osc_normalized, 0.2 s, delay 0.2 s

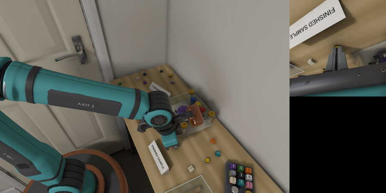R 470 -236 24, 24 -13 -96, 47 88 0, 3. Camera 213 -483 632, 36 61 -70, 82 -57 -7

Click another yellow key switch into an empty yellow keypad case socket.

[-0.001, 0.025, 0.089, 0.000, 0.000, 0.000, 0.99]
